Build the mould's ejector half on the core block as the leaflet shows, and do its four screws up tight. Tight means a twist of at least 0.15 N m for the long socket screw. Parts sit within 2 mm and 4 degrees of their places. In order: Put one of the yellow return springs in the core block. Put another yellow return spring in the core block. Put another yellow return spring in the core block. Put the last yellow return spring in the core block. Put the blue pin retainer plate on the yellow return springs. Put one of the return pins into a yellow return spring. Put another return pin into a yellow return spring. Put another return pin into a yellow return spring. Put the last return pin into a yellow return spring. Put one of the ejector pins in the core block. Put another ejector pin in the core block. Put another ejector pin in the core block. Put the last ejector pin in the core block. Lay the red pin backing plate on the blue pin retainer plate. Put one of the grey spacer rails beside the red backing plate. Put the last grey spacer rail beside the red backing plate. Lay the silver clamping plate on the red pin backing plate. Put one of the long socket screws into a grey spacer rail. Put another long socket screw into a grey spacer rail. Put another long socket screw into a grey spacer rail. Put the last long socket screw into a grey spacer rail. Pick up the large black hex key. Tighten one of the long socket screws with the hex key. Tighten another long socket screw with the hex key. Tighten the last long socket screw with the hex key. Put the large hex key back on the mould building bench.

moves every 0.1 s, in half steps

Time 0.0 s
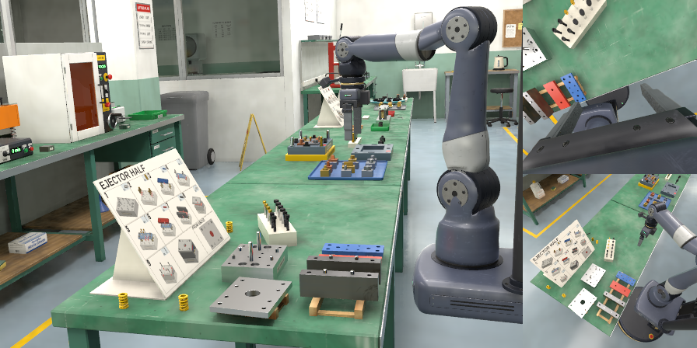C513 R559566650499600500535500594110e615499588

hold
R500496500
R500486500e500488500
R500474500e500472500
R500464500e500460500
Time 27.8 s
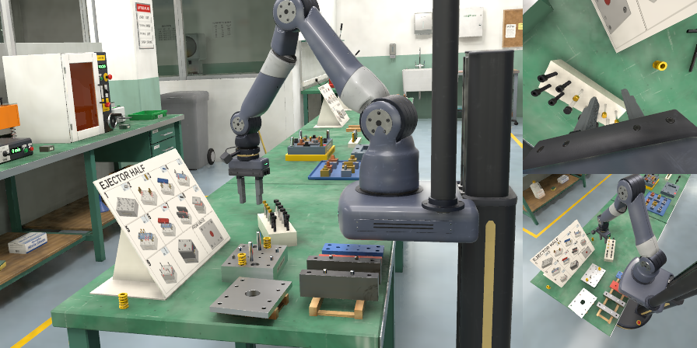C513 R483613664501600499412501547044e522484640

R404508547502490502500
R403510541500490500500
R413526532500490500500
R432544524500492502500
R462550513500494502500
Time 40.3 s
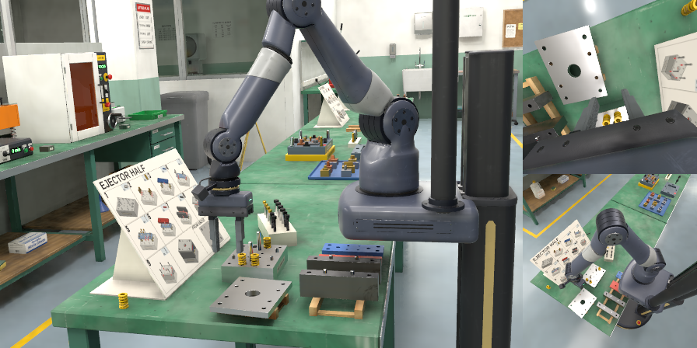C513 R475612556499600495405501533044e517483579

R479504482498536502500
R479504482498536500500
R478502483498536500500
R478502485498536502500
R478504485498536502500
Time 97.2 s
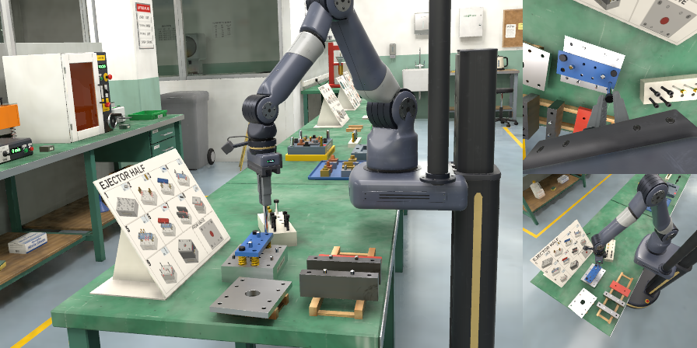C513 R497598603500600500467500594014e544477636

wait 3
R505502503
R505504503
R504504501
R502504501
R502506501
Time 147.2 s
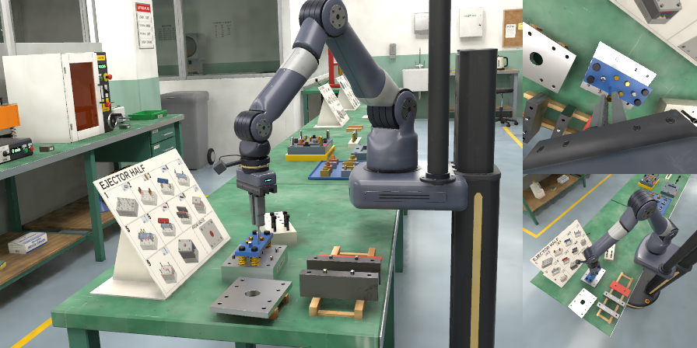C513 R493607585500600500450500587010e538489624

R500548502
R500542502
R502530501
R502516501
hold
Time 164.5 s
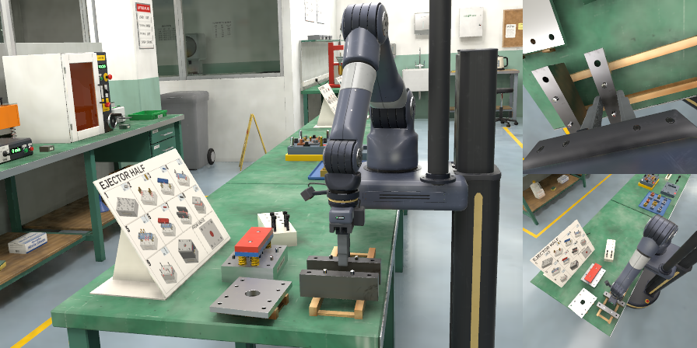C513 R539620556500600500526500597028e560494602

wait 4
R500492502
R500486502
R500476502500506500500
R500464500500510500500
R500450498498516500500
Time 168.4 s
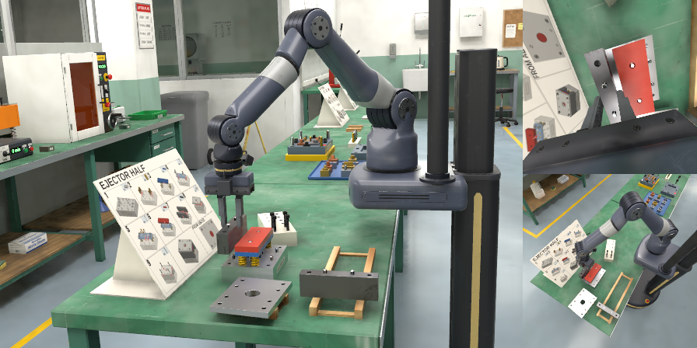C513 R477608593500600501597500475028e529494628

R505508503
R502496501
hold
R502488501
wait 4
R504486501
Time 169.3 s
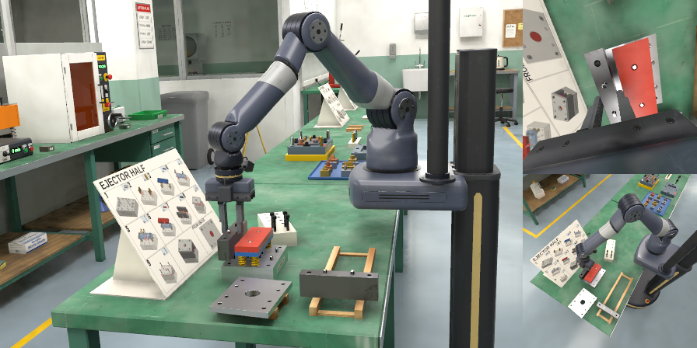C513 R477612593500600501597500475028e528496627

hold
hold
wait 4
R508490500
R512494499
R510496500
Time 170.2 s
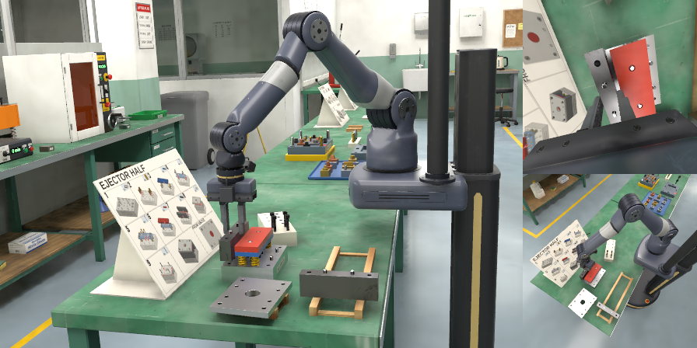C513 R478612592500600501597500475028e529496627

R506496501
R502494501
R502496501500502500500
hold
hold
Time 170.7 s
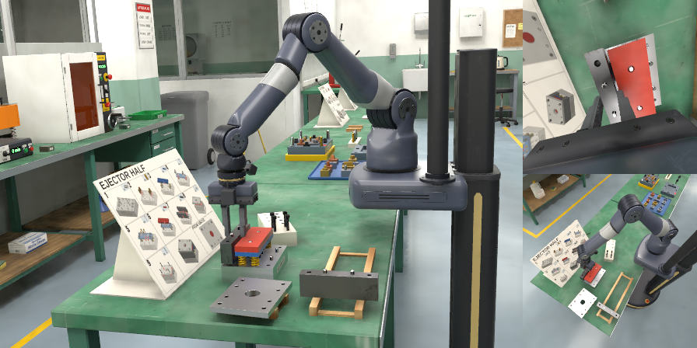C513 R478614592500600500597500474028e528496626

R502490501500500502506
hold
hold
hold
R505510503501500498513
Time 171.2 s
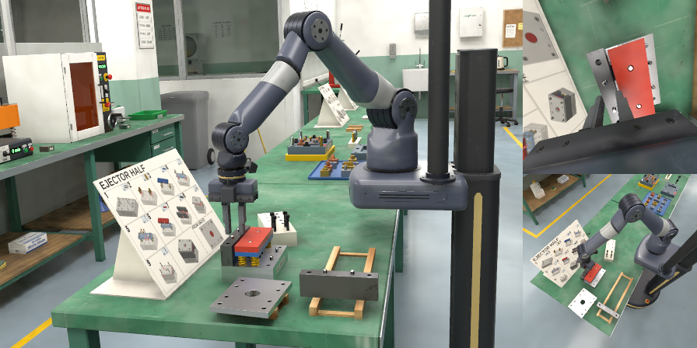C513 R478613592499600500597501474024e529496627

hold
R502504501500500500500
hold
hold
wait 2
R502478501500498500505
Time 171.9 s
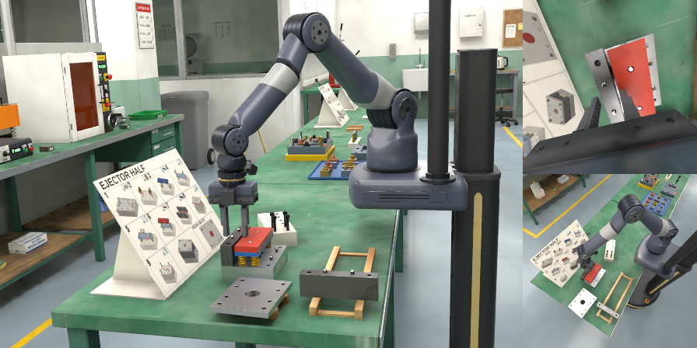C513 R479614592500600501597500474037e528497626

R504458499500496500500
R512452491500484500500
R522458480500470500500
R537474467500464500500
R549490456500464500500
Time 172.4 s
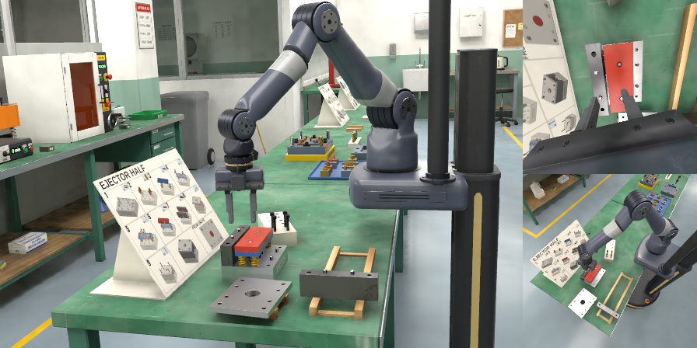C513 R485604586500600501600500497042e534491626

R554496450500464500500
R554496450500464500500
R554498450500464500500
R554498450500464500500
R554498450498464499500
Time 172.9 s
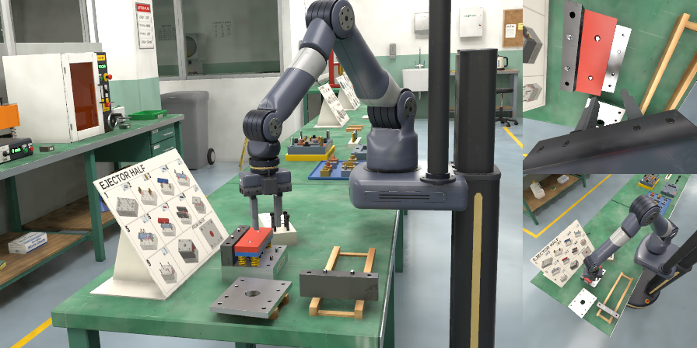C513 R499604572499600501595500531042e542489619

R556498448498464499500
R556498448500464500500
R554498450500464500500
R554498450500464500500
R554496450500464498500
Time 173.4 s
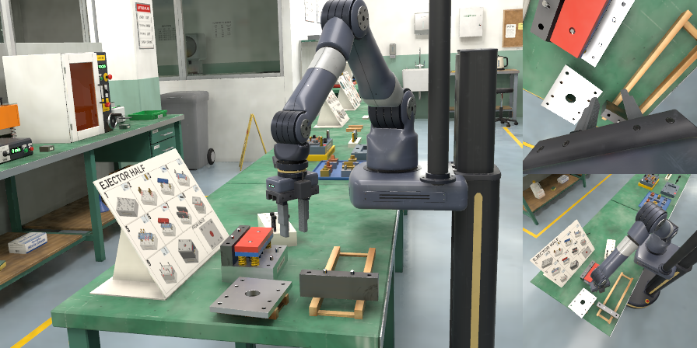C513 R514604558499600501579500561042e550490611

R554496448500464498500
R554498450500466500500
R554498450498466500500
R552498451498464500500
R552498451500464500500
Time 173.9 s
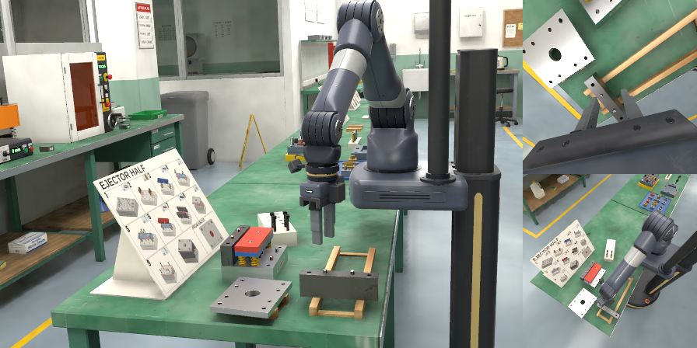C513 R529603544499600500554500584042e557492604

R552500451500464498500
R547506456500464498500
R539514464500468500500
R524520478500474500500
R511520493500482500500
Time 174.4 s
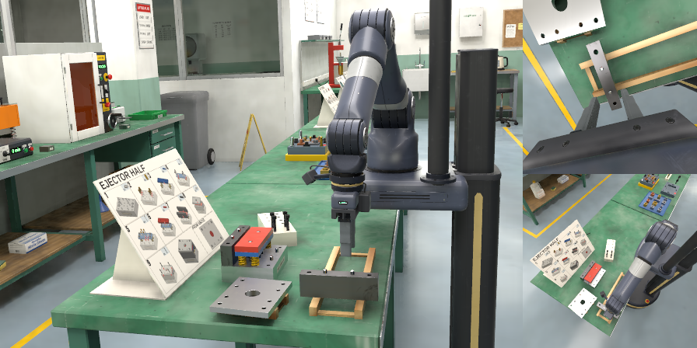C513 R539607534500600501528499596042e563497598

R502512500
R500502502498498500500
hold
R500498502
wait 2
R499500502
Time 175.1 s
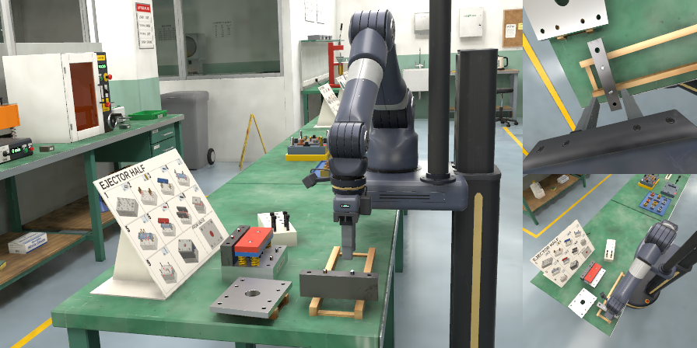C513 R539608534499600500526500597042e563498597

hold
R499500502
hold
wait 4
R483512506
R469528509
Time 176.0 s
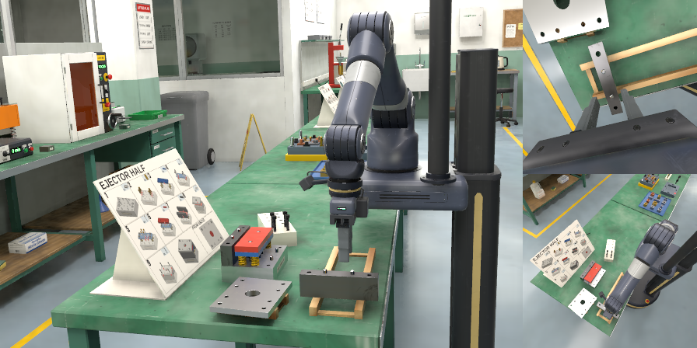C513 R536610535499600500526500597042e562499597

R475540508
R491542504
R499538504
R500528502
R500514502
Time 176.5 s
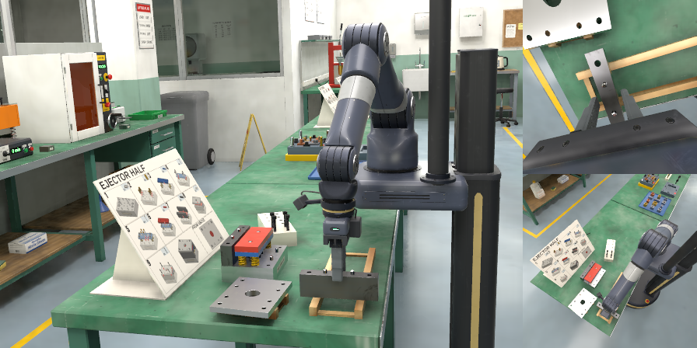C513 R534620535499600500526500597042e558505594

hold
hold
R500498502500500500460
R500498502500500498460
R500498502500500500462
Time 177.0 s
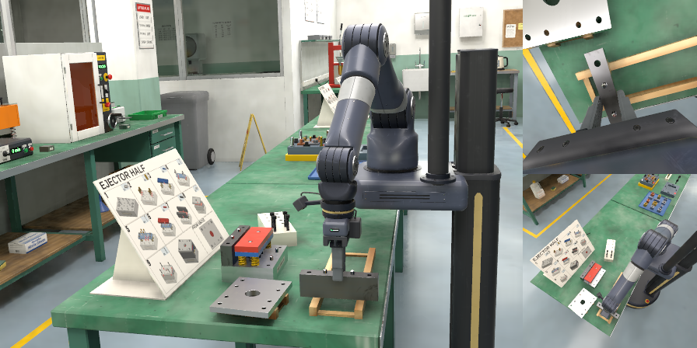C513 R534620535500600500526500597028e558506594

hold
R500498502500498500500
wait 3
R500492502
R500486502500500500500
R500478502500504500500
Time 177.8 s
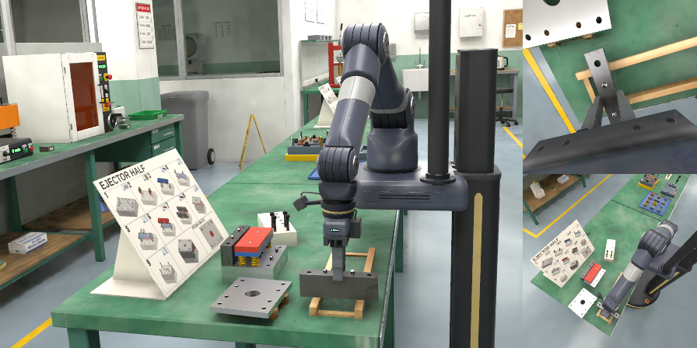C513 R534620536500600500526500597028e558505594

R500466500500510500500
R500452498498518500500
R500444500498522500500
R499428502500526500500
R499426502500528500500
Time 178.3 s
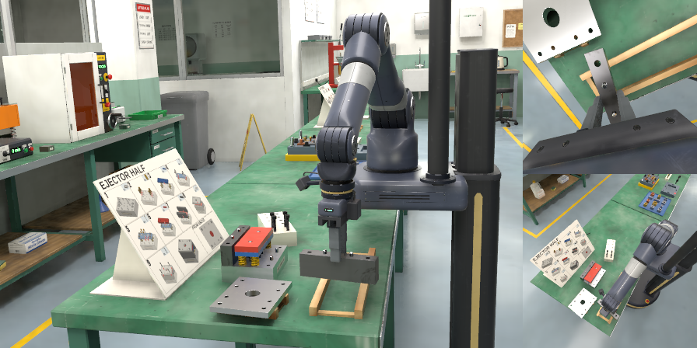C513 R534610536500600501542499591028e560500597

R494438510498530500500
R489456521498530500500
R481466531500530502500
R477476542500530502500
R471482552500532500500
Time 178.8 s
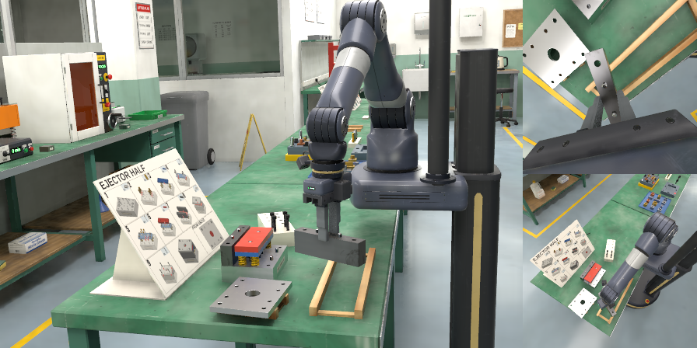C513 R529601543499600500568500573028e559492604

R466482557500534500500
R465482560500536500500
R465482562500538500500
R465482562500538500500
R465482562500536500500
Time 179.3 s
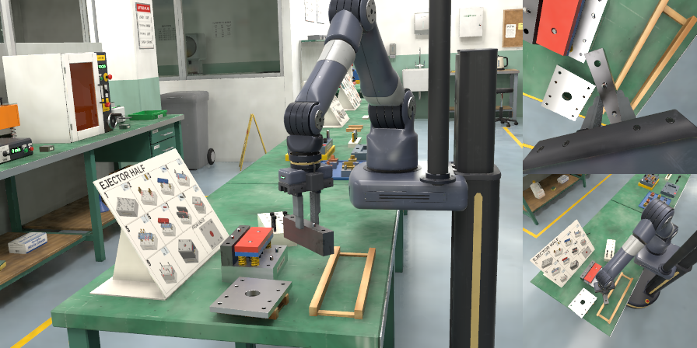C513 R519599559500600500590500544028e554486612

R467482561500536500500
R467482561500538500500
R467484559500536502500
R465484560500536502500
R467482559500536500500
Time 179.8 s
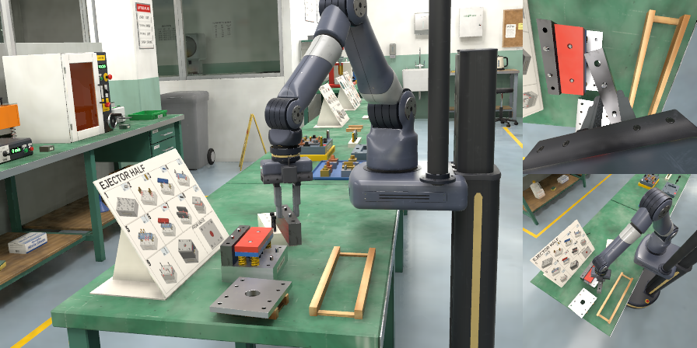C513 R509598575500600500599500510028e550482621

R470482556500534500500
R476490547500530500500
R480496538500528500500
R486504526500526500500
R493512516500522500500
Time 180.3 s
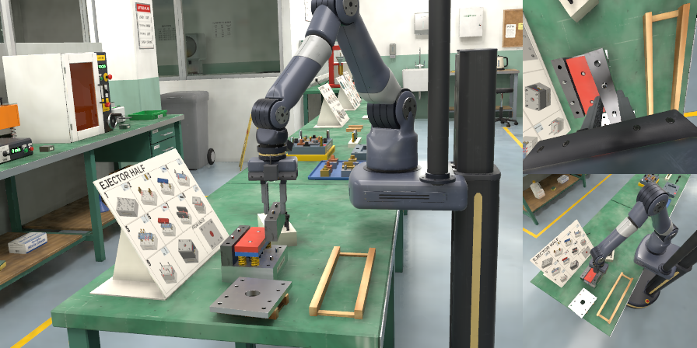C513 R503600586500600500598500482028e546481627

R500514508500516500500
R501510504500512500500
R503508503
R502508501500502500500
R502516501
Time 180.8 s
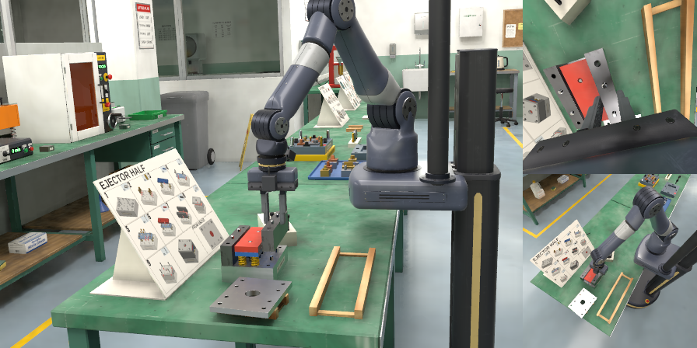C513 R503605586500600500597500475028e543484625

R502522501
R502518501
R502510501
R500498502
hold
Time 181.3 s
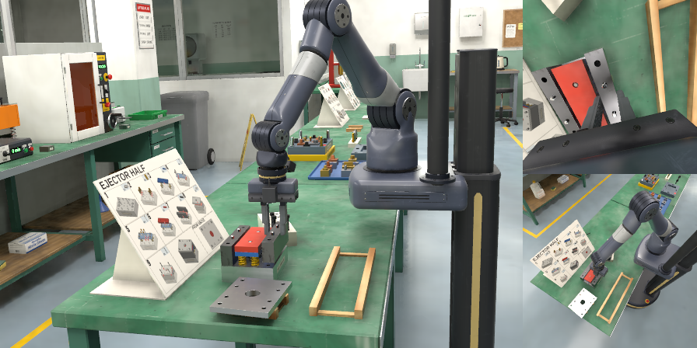C513 R502612586500600500597500475028e541488622

R502488501
hold
hold
hold
hold
R504488501
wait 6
R496488501500502500500
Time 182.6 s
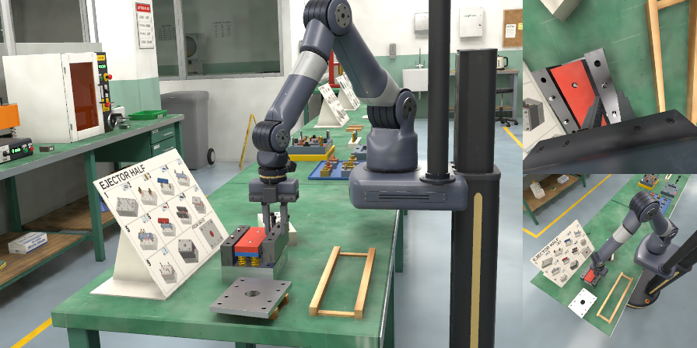C513 R503612586500600500597500475028e541487622

R490490502
R492492502
R499494502
R502494501
R502494501
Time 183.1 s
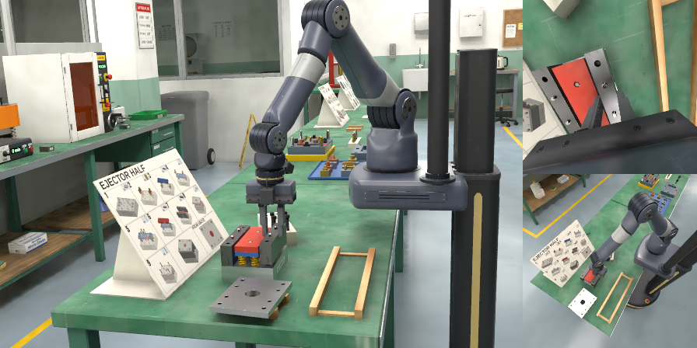C513 R501613586500600500597500474028e540489622

hold
hold
hold
R502488501500502502506
hold
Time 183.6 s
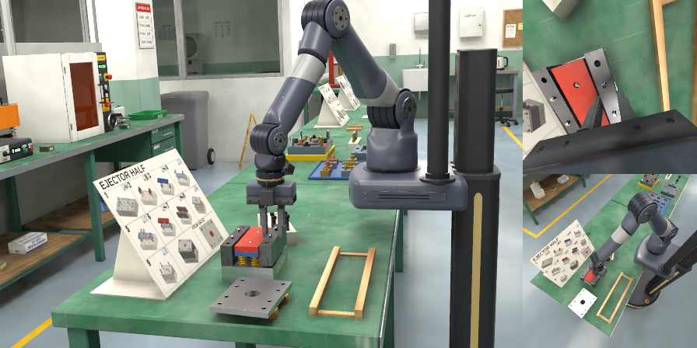C513 R501614586500600501596501474028e540489622

R502488501500500500500
hold
R503508503500500498513
hold
hold
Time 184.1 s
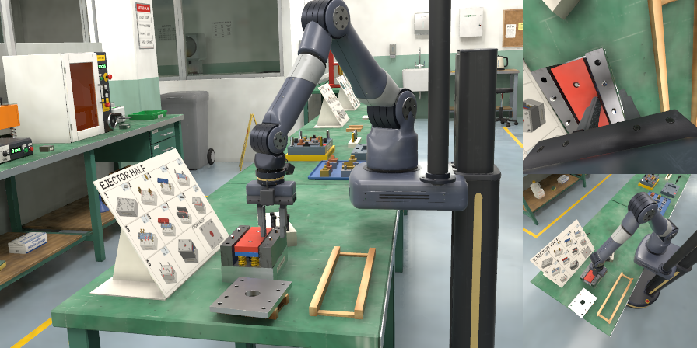C513 R501614586500600500596500474037e540489622

hold
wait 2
R500478502
R499458496500500500463
R493458471500502500500
R486472440
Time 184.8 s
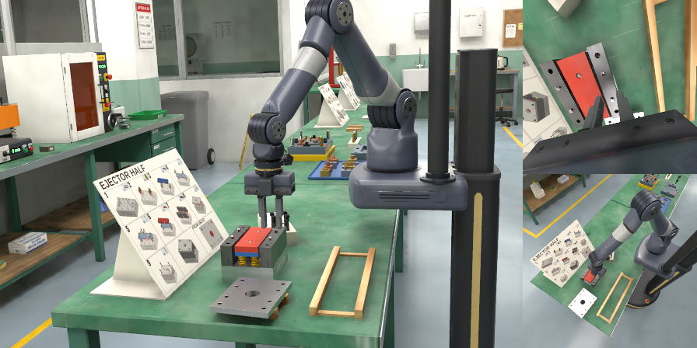C513 R501607584500600500596500473025e542487623

R480492416500504500500
R477510409
R476518407500504500500
R476518407
R476518407499504502500
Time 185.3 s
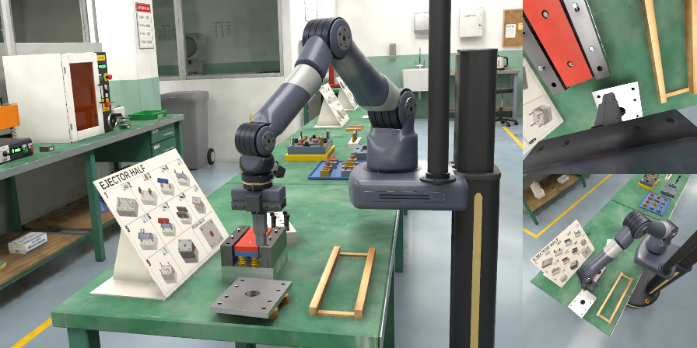C513 R494610556500600501595500470000e539501610

R476520407
R479524412498502500500
R482530422498504500500
R488534449
R495534479
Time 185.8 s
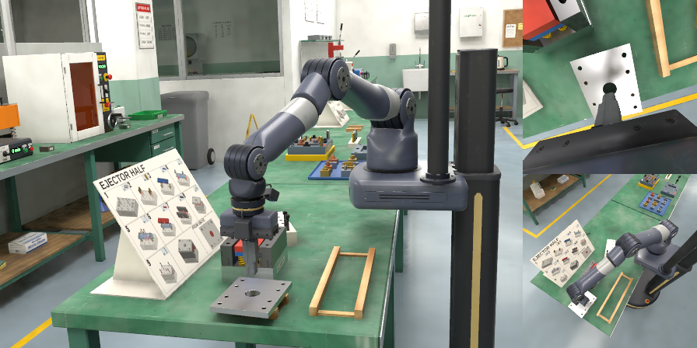C513 R489617537500600501594500467000e536524598

R499520494
R500506500
hold
hold
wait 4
R501514504
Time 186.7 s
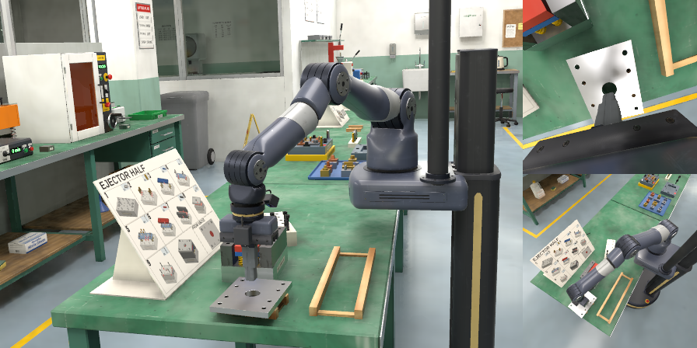C513 R489620536500600500594500467000e535526598

R503528505
R503536505
R503532503
R500522502
R500510502
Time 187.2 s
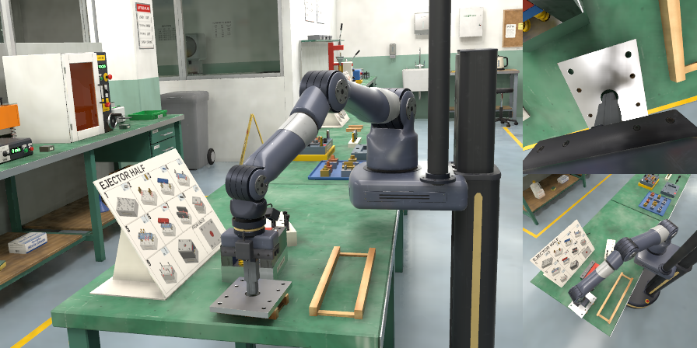C513 R489628537500600500594500467000e535531597

R500506502
R502506501
R502508501
R500510502
R500506502
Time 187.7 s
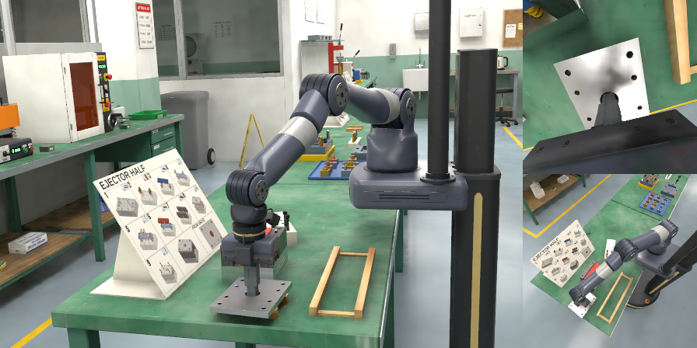C513 R489630537500600500594500467000e534533597

hold
hold
R502498501500500500515
hold
hold
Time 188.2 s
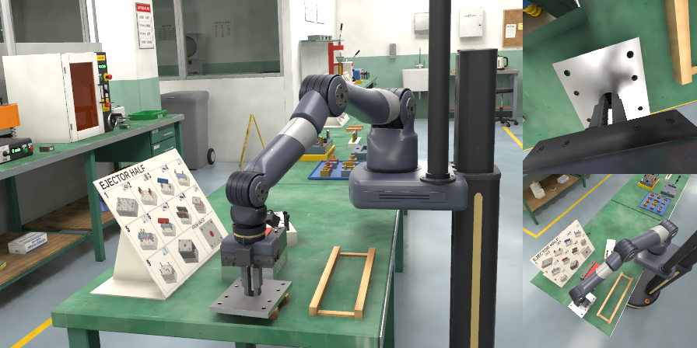C513 R489631537500600500594500467011e534533597

hold
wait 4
R502484501500500500511
R502464501
R500434500
R498408499498498500500
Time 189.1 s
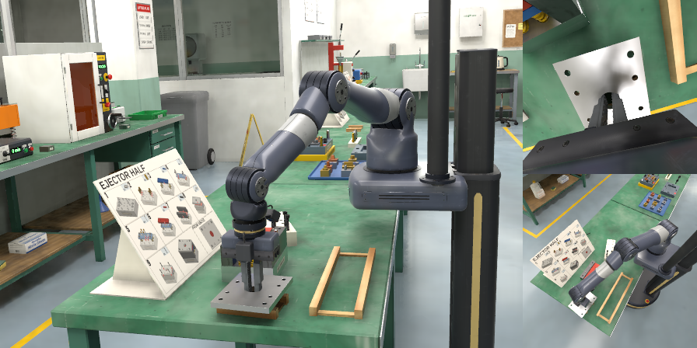C513 R489626537500600501594500467011e535529597

R500404502
R504410509500496500500
R515428527
R525454547500498502500
R537470571500496500500
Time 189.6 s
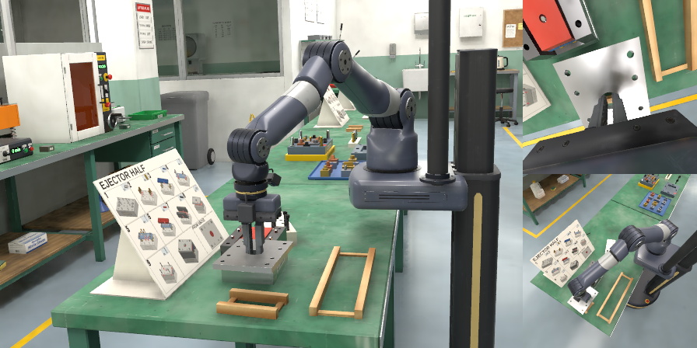C513 R492609543500600501595500470011e538512602

R543474588500496500500
R548476600500496500500
R549478597500496500500
R551478597
R549478595500496500500
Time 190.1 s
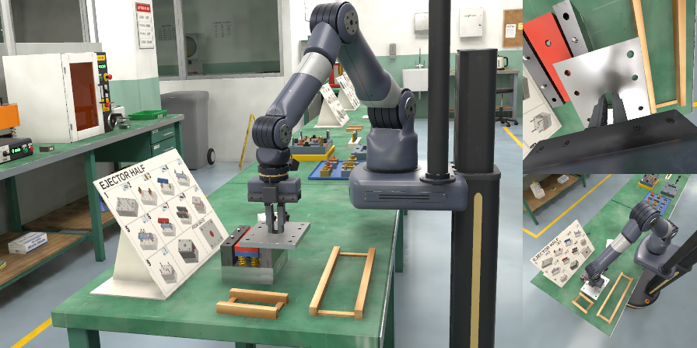C513 R504607568500600500596500473011e544490615

R542482585
R536490567502498500500
R525504544502498500500
R511514522
R504508509
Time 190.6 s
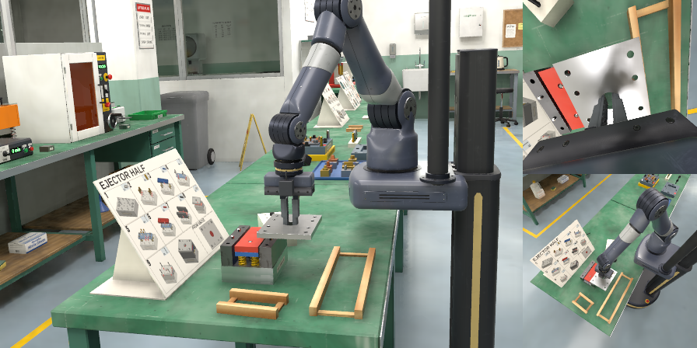C513 R512609584499600500597501476011e547483622

hold
hold
hold
hold
hold
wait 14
